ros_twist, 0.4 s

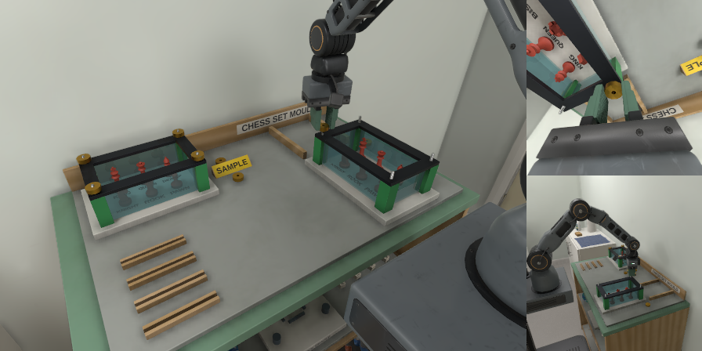R 547 -64 137, 0 1 -100, 34 94 1, 25. Base. Camera 11 418 495, 70 -41 -58, -52 -85 -1

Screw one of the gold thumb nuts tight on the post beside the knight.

twist: {linear: {x: 0.000, y: -0.001, z: -0.008}, angular: {x: 0.00, y: 0.00, z: 0.00}}
gripper: {position: 0.001}
cmd_vel: {linear: {x: 0.000, y: 0.000}, angular: {z: 0.000}}
